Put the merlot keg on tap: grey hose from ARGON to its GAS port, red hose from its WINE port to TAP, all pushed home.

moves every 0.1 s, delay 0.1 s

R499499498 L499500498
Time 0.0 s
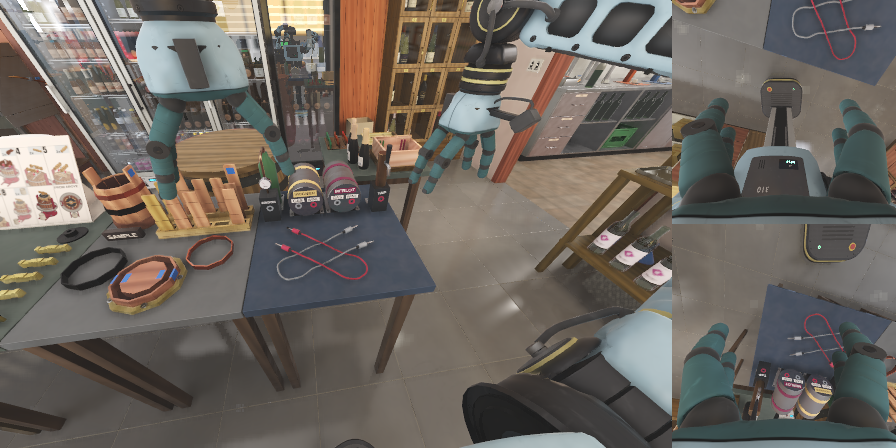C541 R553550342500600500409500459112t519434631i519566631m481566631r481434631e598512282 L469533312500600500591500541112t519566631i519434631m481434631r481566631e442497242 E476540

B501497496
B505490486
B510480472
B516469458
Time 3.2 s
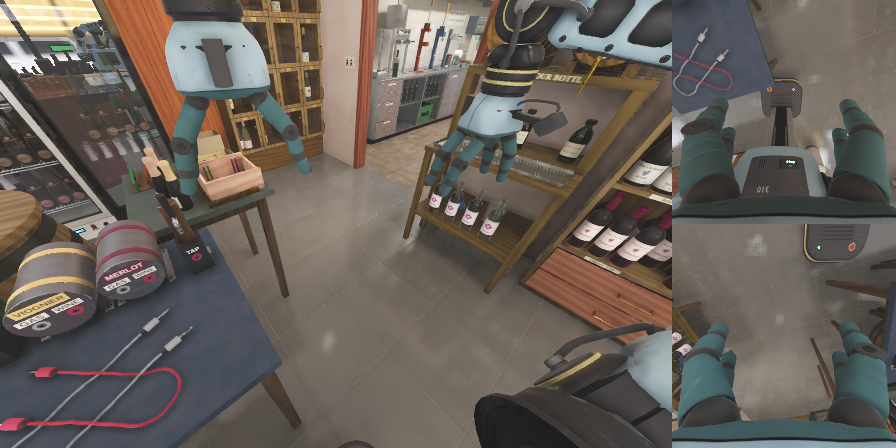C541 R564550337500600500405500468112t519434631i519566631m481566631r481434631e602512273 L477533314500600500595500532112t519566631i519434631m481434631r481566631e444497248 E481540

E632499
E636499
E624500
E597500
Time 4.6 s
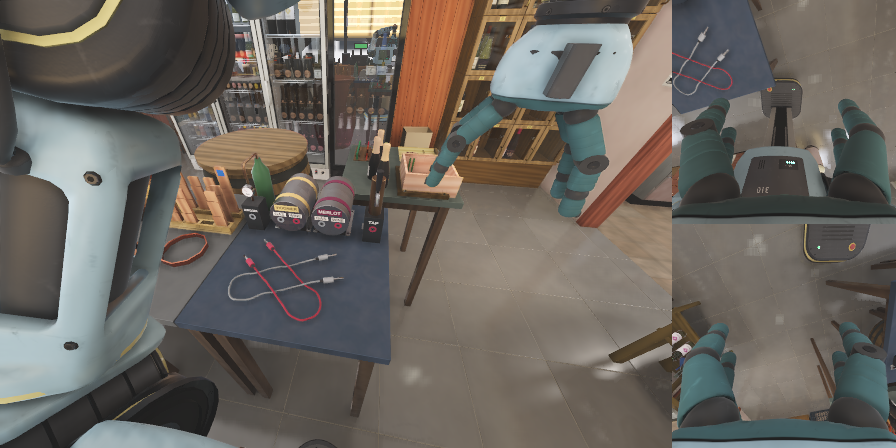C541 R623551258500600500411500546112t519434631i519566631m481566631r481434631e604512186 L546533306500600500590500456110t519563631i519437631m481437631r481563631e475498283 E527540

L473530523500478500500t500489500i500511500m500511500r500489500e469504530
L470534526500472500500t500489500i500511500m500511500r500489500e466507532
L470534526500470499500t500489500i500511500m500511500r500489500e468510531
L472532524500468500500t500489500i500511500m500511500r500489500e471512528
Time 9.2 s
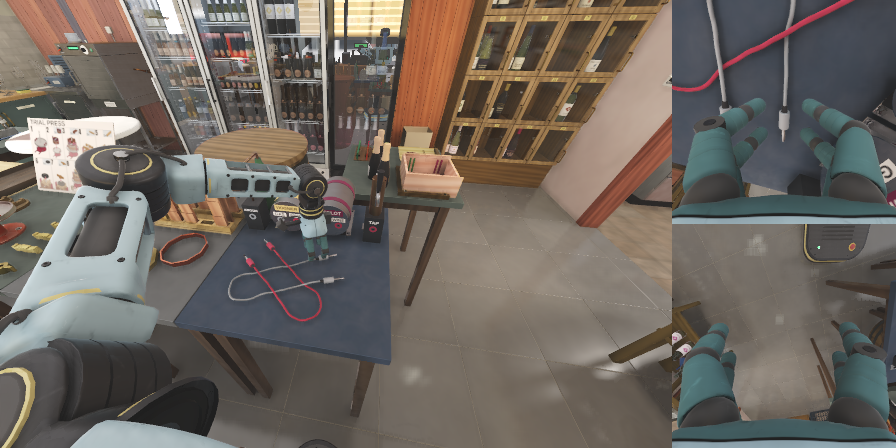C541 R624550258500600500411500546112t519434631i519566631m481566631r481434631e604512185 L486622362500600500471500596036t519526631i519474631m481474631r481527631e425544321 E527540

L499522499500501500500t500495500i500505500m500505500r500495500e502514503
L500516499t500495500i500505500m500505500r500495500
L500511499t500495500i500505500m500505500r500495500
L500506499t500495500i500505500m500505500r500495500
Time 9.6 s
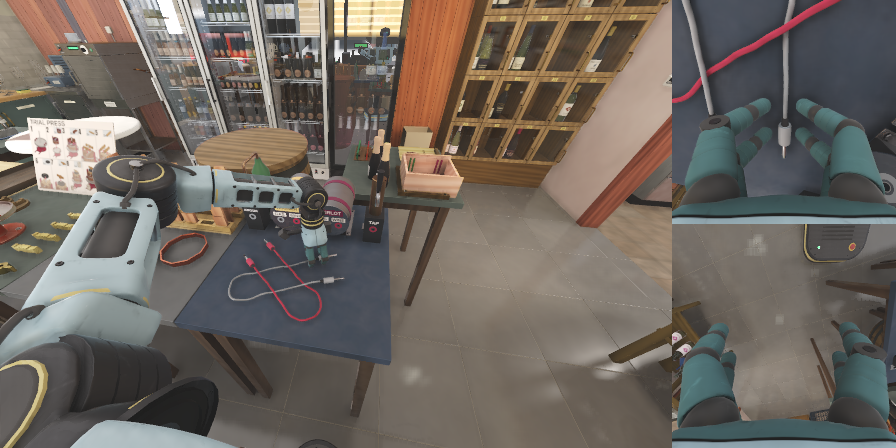C541 R624550258500600500411500546112t519434631i519566631m481566631r481434631e604512185 L486629362500600500472500596024t519519631i519479631m481479631r481521631e426548322 E527540

Lt500495500i500505500m500505500r500495500
Lt500495500i500505500m500505500r500495500
Lt500495500i500505500m500505500r500495500
Lt500495500i500505500m500505500r500495500
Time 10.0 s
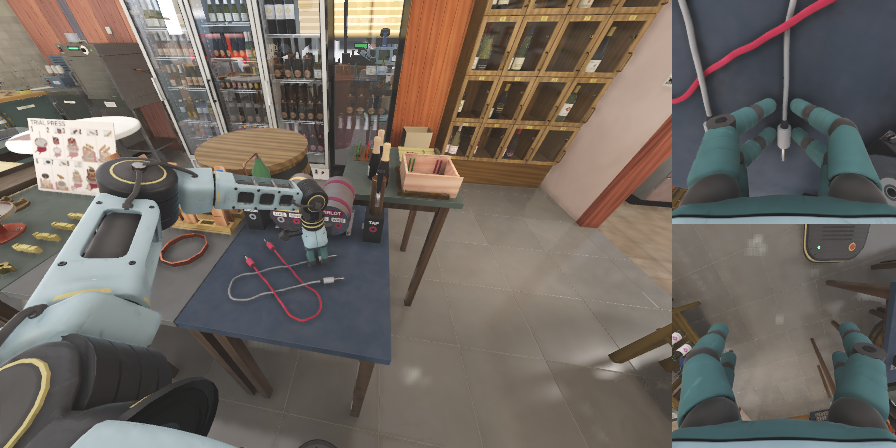C541 R624550258500600500411500546112t519434631i519566631m481566631r481434631e604512186 L486630362500600500472500596012t519513631i519485631m481484631r481515631e426549322 E527540

Lt500495500i500505500m500501500r500499500
Lt500495500i500505500r500501500
Lt500495500i500505500r500501500
Lt500494500i500505500
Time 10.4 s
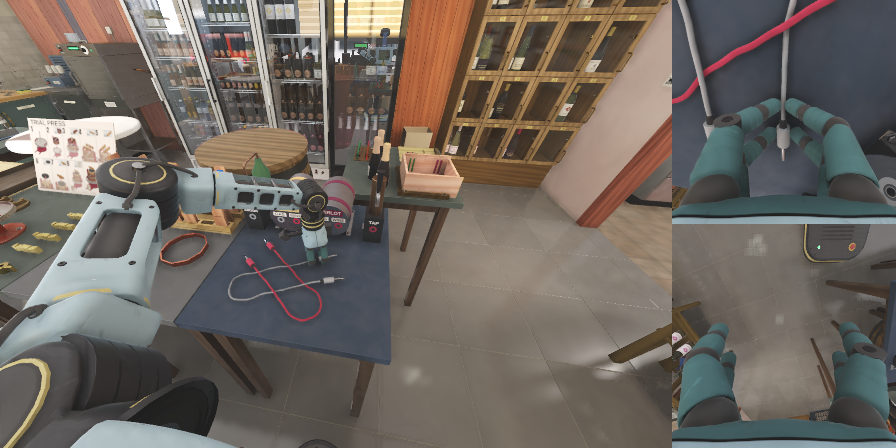C541 R624550258500600500411500546112t519434631i519566631m481566631r481434631e604512186 L486630362500600500472500596003t519508631i519489631m481484631r481515631e426549322 E527540

Lt500494500i500506500
Lt500497498i500503498m500502499r500498499
Lt500487493i500518491m500517493r500483493
Lt500478487i500531481m500530484r500470484
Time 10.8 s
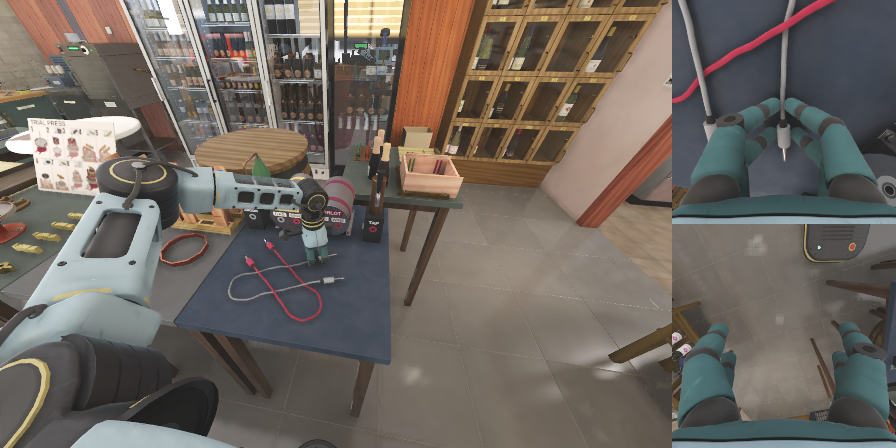C541 R624550258500600500411500546112t519434631i519566631m481566631r481434631e604512186 L486630362500600500472500596002t519508632i519489632m481485631r481515631e426548322 E527540

Lt500472483i500539473m500537477r500463477
Lr500464477
hold
L499499499500498500500
L499494499500494500500
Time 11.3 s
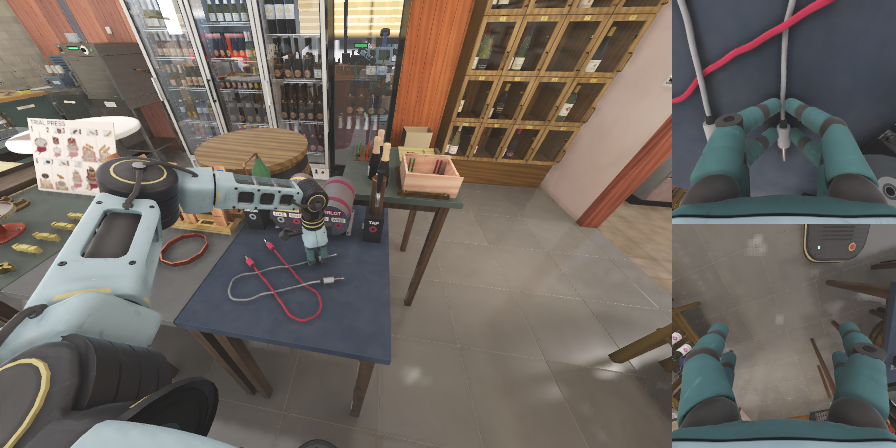C541 R624550258500600500411500546112t519434631i519566631m481566631r481434631e604512186 L486630362500600500472500596001t519507632i519490632m481487631r481512631e426548322 E527540

L498488499500487500500
L496481499500479500500
L494478500500472500500
L492478501500469500500
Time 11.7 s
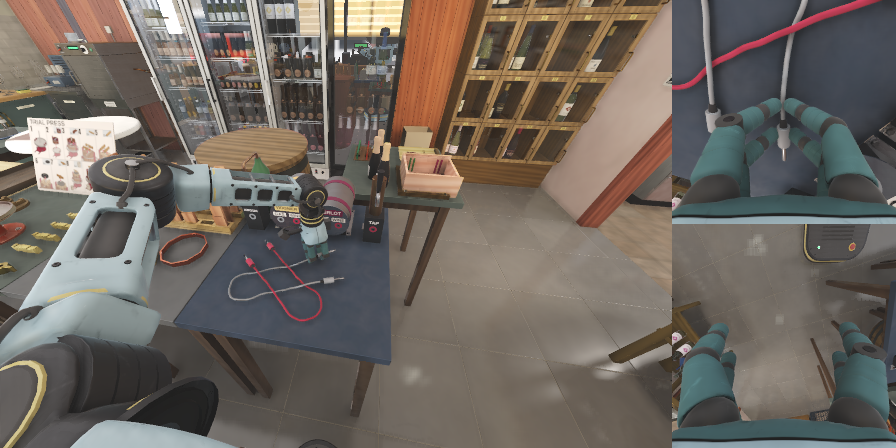C541 R623550258500600500411500546112t519434631i519566631m481566631r481434631e604512185 L485626362500600500457500590001t519507632i519490632m481487631r481512631e425547322 E527540

L491479501500468500500
L490481501500468500500
L489483501500468500500
L487484501500468500500
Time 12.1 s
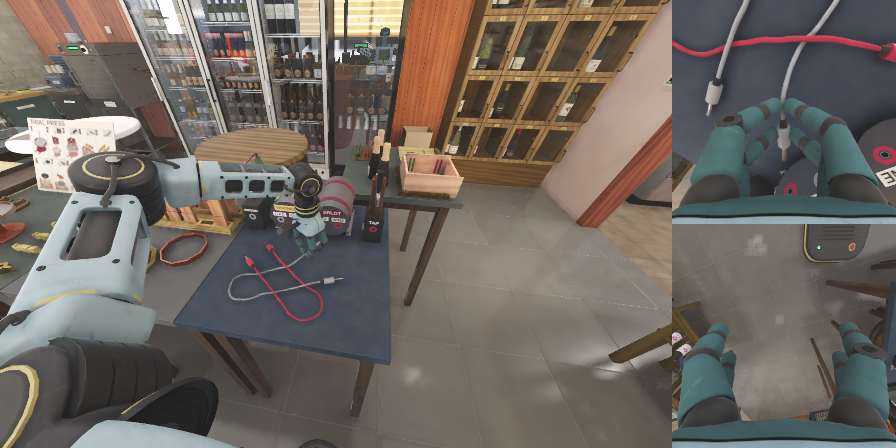C541 R624550258500600500411500546112t519434631i519566631m481566631r481434631e604512185 L482619362500600500427500568001t519507632i519490632m481487631r481512631e422545320 E527540

L484485501500468500500e489494493
L482486502500468500500
L475488502500470500500
L465490502500474500500
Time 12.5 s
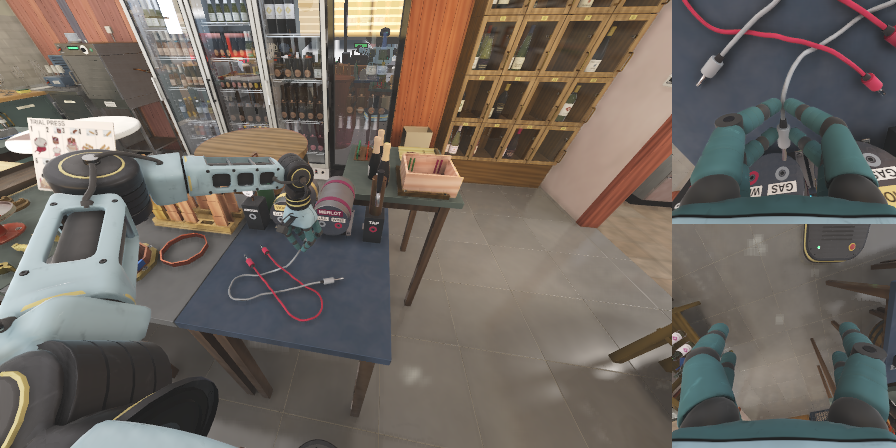C541 R624550258500600500411500546112t519434631i519566631m481566631r481434631e604512185 L477614363500600500407500536001t519507632i519490632m481487631r481512631e418544318 E527540

L453492503500482500500
L442494504
L434495505
L431495505
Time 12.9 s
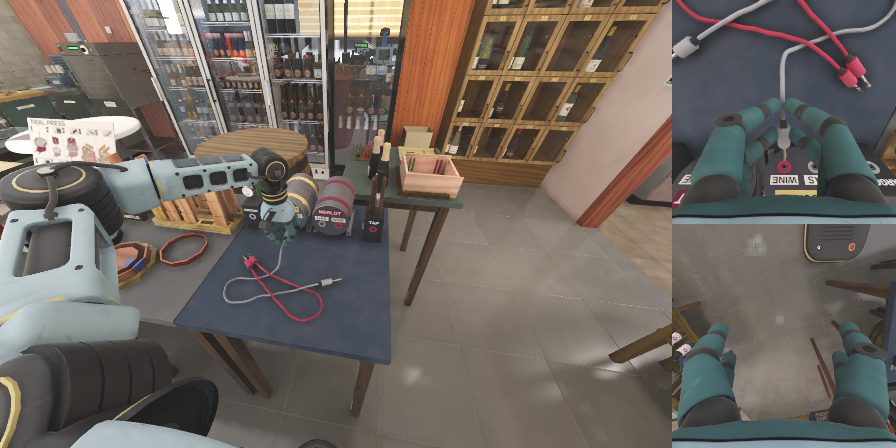C541 R624550258500600500411500546112t519434631i519566631m481566631r481434631e604512185 L461612365500600500401500517001t519507632i519490632m481487631r481512631e409546312 E527540

L431497506500500501500
L432501509
L439508513
L451515517
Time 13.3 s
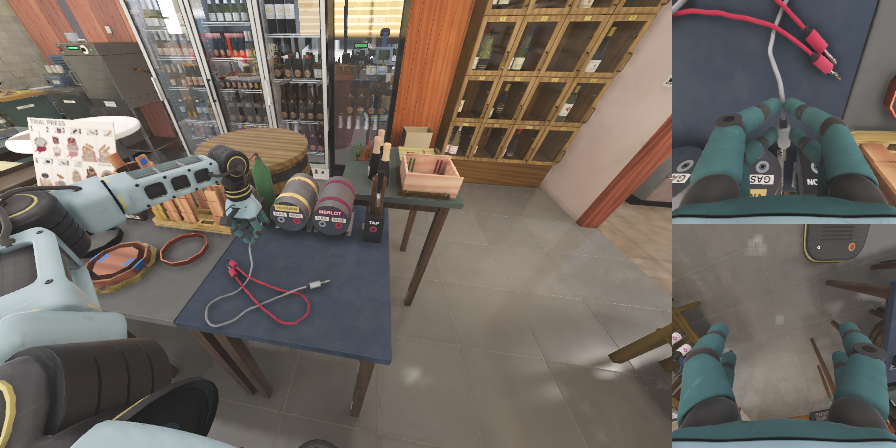C541 R624550258500600500411500546112t519434631i519566631m481566631r481434631e604512186 L439611368501600500401501516001t519507632i519490632m481487631r481512631e399552303 E527540

L466517517
L480514514
L490508509
hold
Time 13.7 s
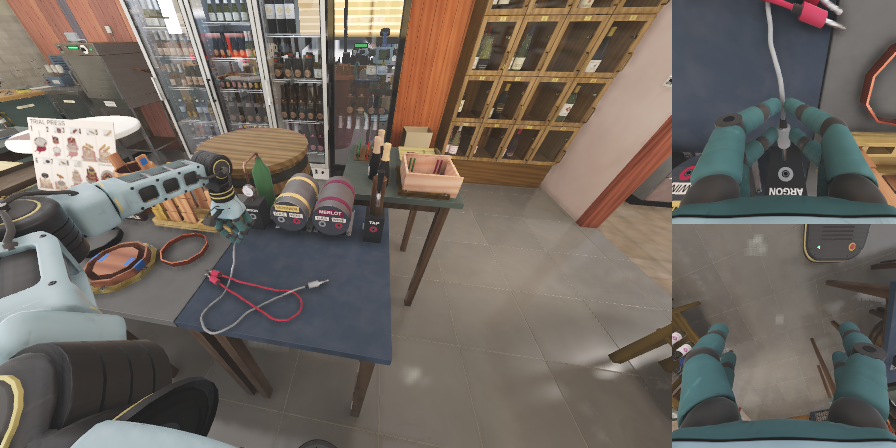C541 R624550258500600500411500546112t519434631i519566631m481566631r481434631e604512185 L427616373500600499401500516001t519507632i519490632m481487631r481512631e398553302 E527540

L499501500
hold
hold
hold
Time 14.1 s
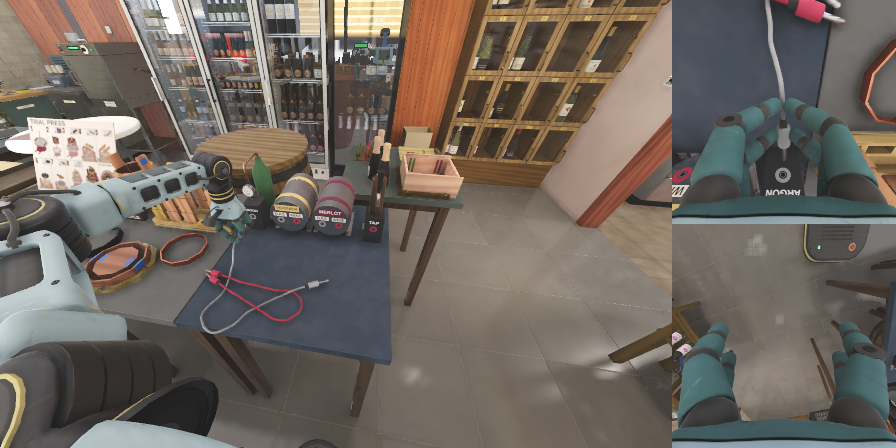C541 R624550258500600500411500546112t519434631i519566631m481566631r481434631e604512186 L427617374500600500401500516001t519507632i519490632m481487631r481512631e398553303 E527540

L501498507500502500500
L502498514499504500500
L503498518
L504498517
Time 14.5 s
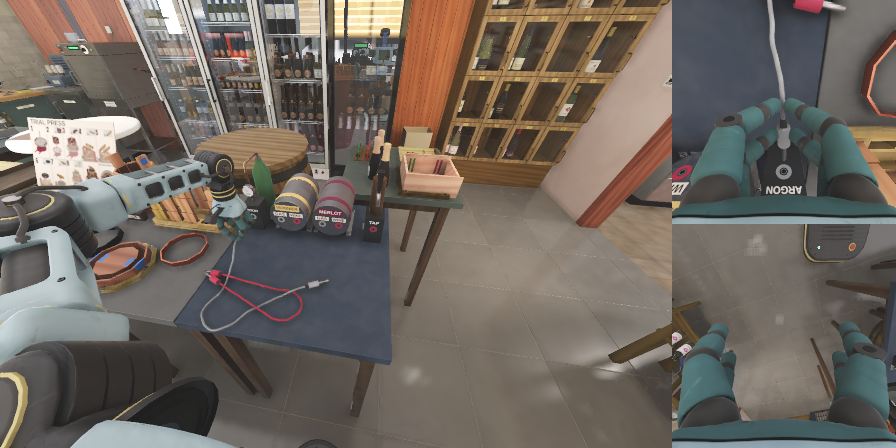C541 R624550258500600500411500546112t519434631i519566631m481566631r481434631e604512186 L427617377500600499402500519001t519507632i519490632m481487631r481512631e400552305 E527540

L503498513
L502498510
L501499508
L501499507
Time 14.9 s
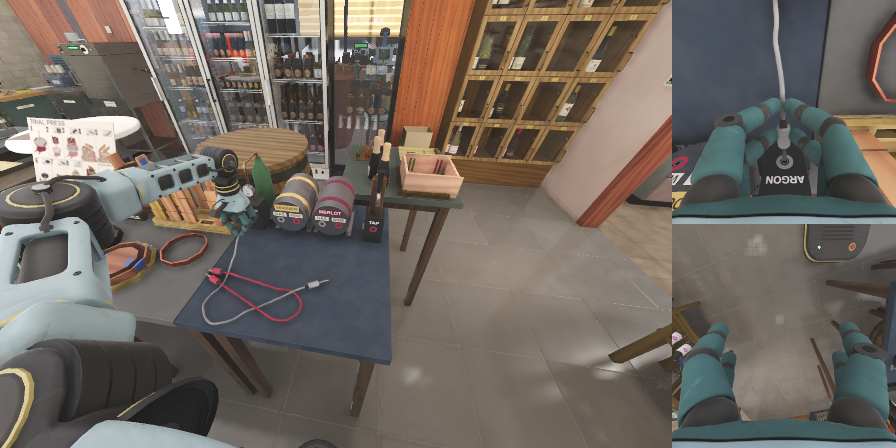C541 R624550258500600500411500546112t519434631i519566631m481566631r481434631e604512185 L428617381500600499402500520001t519507632i519490632m481487631r481512631e405551309 E527540

L501499505
hold
hold
hold
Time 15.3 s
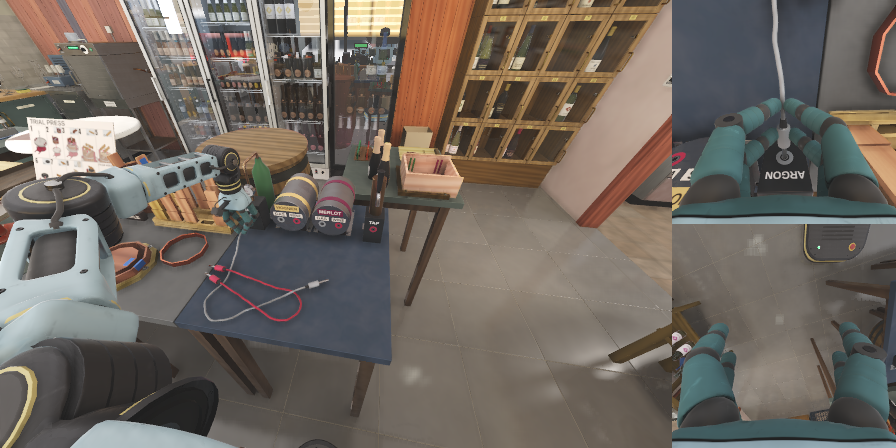C541 R624550258500600500411500546112t519434631i519566631m481566631r481434631e604512185 L428617383500600499402500520001t519507632i519490632m481487631r481512631e407550311 E527540

hold
L501499503
L502499508
L502499512
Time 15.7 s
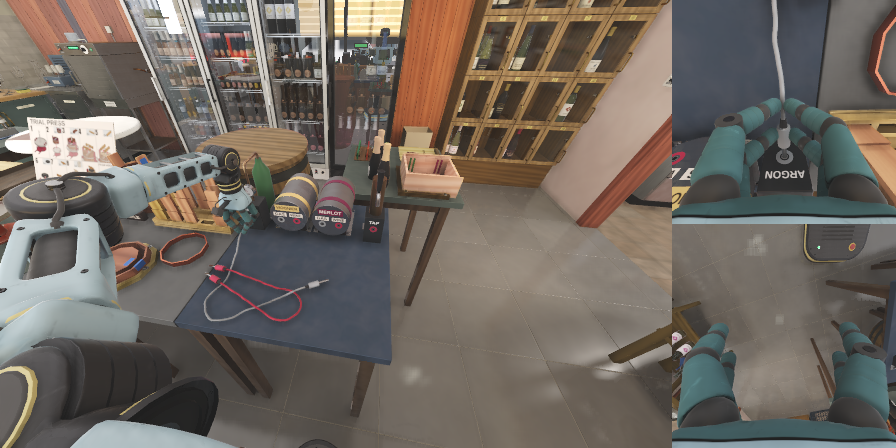C541 R624550258500600500411500546112t519434631i519566631m481566631r481434631e604512186 L428617384500600499402500520001t519507632i519490632m481487631r481512631e407550311 E527540

L503499514
L502499514
L503499513
L503499513
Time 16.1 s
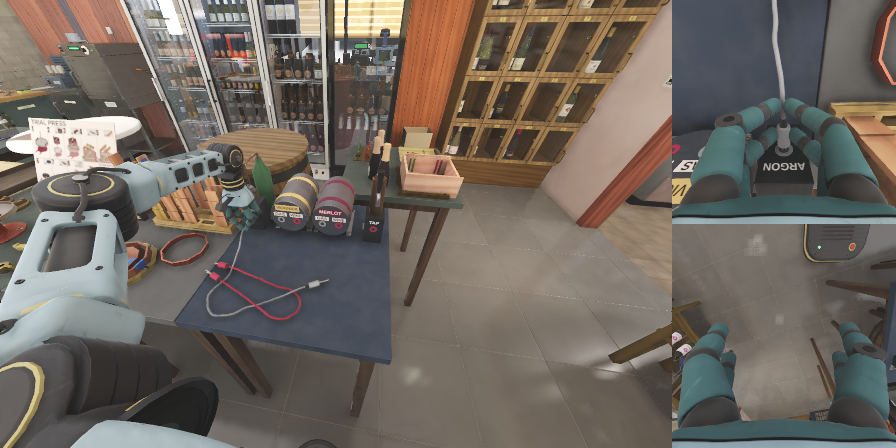C541 R624550258500600500411500546112t519434631i519566631m481566631r481434631e604512186 L429617388500600498402500520001t519507632i519490632m481487631r481512631e412550315 E527540

L502499511
L501499508
hold
hold
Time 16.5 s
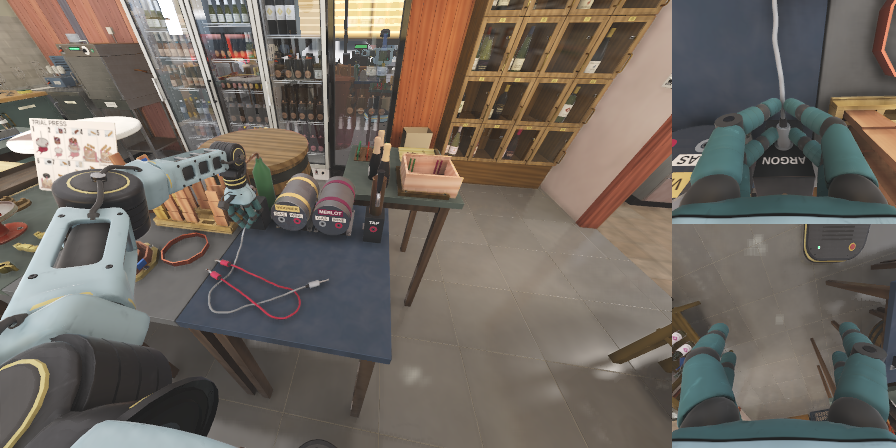C541 R624550258500600500411500546112t519434631i519566631m481566631r481434631e604512187 L429617391500600498402500520001t519507632i519490632m481487631r481512631e415551318 E527540

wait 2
L500499501
L500499497
L500499497
hold
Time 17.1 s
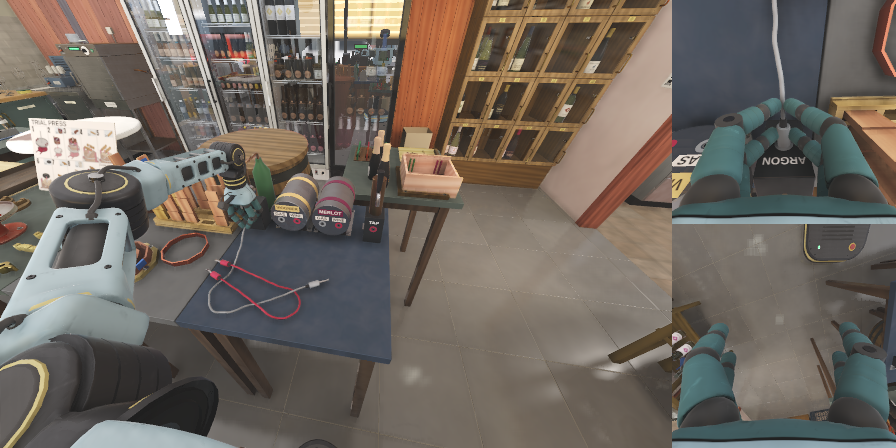C541 R624550258500600500411500546112t519434631i519566631m481566631r481434631e604512186 L429617390499600499402500520001t519507632i519490632m481487631r481512631e414550317 E527540

hold
hold
hold
hold
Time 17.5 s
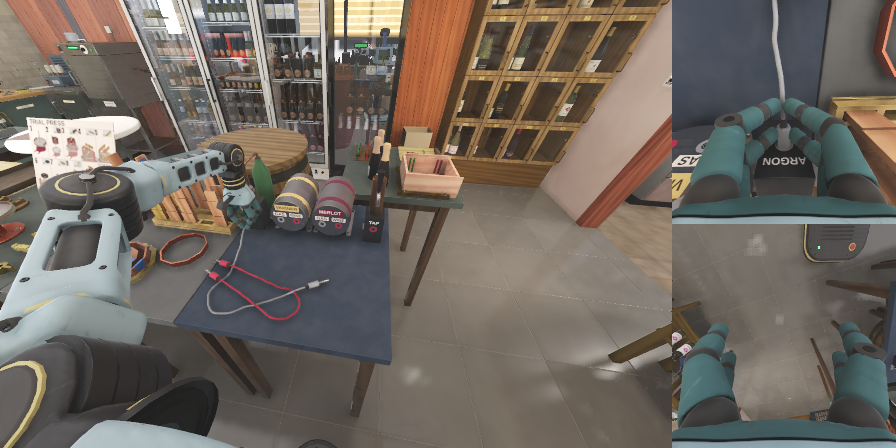C541 R624550258500600500411500546112t519434631i519566631m481566631r481434631e604512186 L429617389500600499402500520001t519507632i519490632m481487631r481512631e413550316 E527540

Lt500477486i500534478m500531481r500469481
L500499499t500495495i500515491m500514493r500487493
Lt500516499i500489499m500490500r500510500
L500498499t500522499i500479499m500482500r500518500
L500490496t500525500i500475500m500480500r500520500
L500481490t500513500i500484500m500486500r500514500
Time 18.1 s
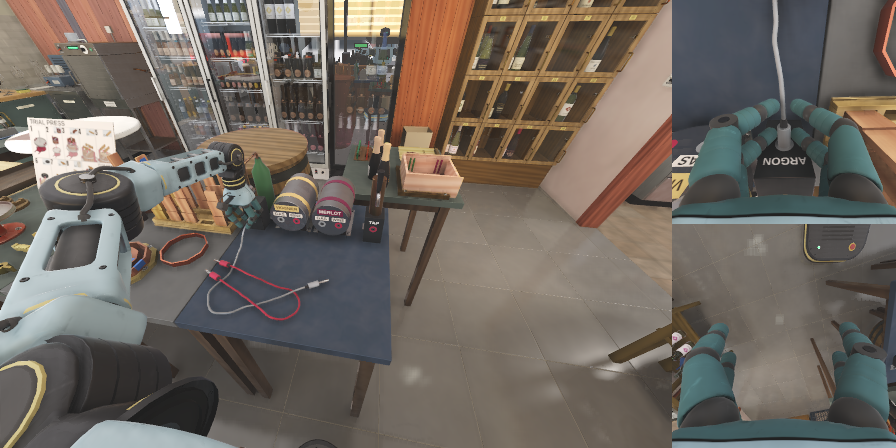C541 R624550258500600500411500546112t519434631i519566631m481566631r481434631e604512185 L429617389500600499402500520020t519519631i519483631m481481631r481519631e413550316 E527540

L502473473t500504500i500494500m500495500r500505500
L506470456500501500500
L512474442500506500500
L518481437500513500500
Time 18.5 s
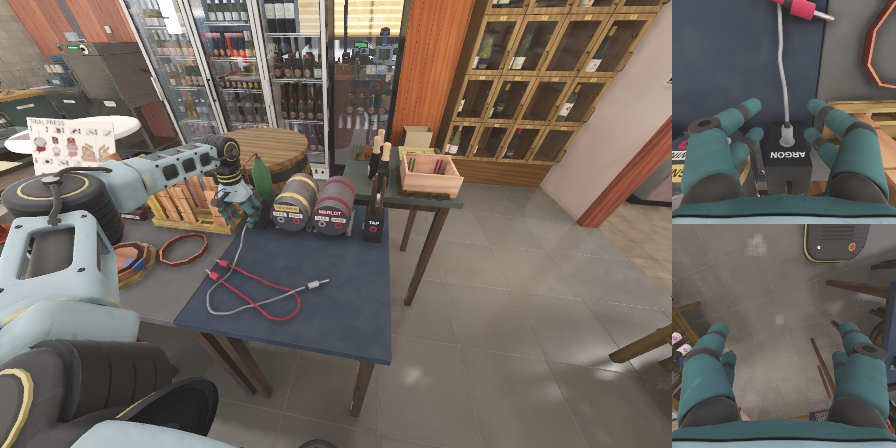C541 R624550258500600500411500546112t519434631i519566631m481566631r481434631e604512185 L430609382499600499402500520047t519532631i519468631m481468631r481532631e406549310 E527540

L527489442499521500500
L535495450499526500500
L542499459499529499500
L545502465499530499500
